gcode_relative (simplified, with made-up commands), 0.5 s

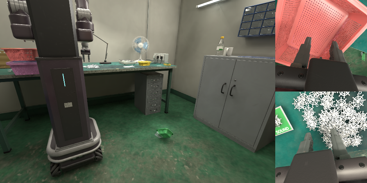R 437 -207 826, 18 -1 -98, -19 -98 -3, 41. L 327 241 1013, -1 0 -100, 19 -98 0, 43. Base. Camera -1107 -64 963, 84 -43 -32, -45 -89 2

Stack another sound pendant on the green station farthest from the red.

T1 G91 G1 X-28.0 Y-48.5 Z-24.5 A-0.6 B-4.7 C-4.7 S41.0
T2 G91 G1 X0.3 Y-0.4 Z0.0
